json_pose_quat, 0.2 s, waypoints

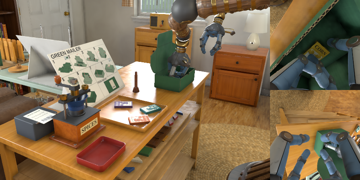R 554 -271 168, 9 49 -87, 62 66 43, 50, tips 0 -35 179, 35 0 179, 0 35 179, -34 0 178. L 670 -38 23, 10 -2 -99, 3 100 -2, 98, tips 0 59 178, -25 0 113, 0 -59 181, 14 0 153. Base. Camera 165 1340 537, 46 -81 -37, -87 -50 0
{"right": {"position": [0.554, -0.271, 0.168], "rotation": [0.045, -0.327, -0.909, -0.255], "gripper": 0.050, "thumb": [0.000, -0.035, 0.179], "index": [0.035, 0.000, 0.179], "middle": [0.000, 0.035, 0.179], "ring": [-0.034, 0.000, 0.178]}, "left": {"position": [0.670, -0.038, 0.023], "rotation": [0.052, 0.014, 0.999, -0.009], "gripper": 0.098, "thumb": [0.000, 0.059, 0.178], "index": [-0.025, 0.000, 0.113], "middle": [0.000, -0.059, 0.181], "ring": [0.014, 0.000, 0.153]}, "base": [0.000, 0.000, 0.000]}

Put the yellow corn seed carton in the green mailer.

{"right": {"position": [0.555, -0.271, 0.168], "rotation": [0.045, -0.328, -0.910, -0.251], "thumb": [0.000, -0.034, 0.178], "index": [0.036, 0.000, 0.179], "middle": [0.000, 0.036, 0.179], "ring": [-0.034, 0.000, 0.179]}, "left": {"position": [0.670, -0.038, 0.035], "rotation": [0.052, 0.014, 0.999, -0.008], "gripper": 0.100, "middle": [0.000, -0.060, 0.180], "ring": [0.016, 0.000, 0.151]}, "base": [0.000, 0.000, 0.001]}
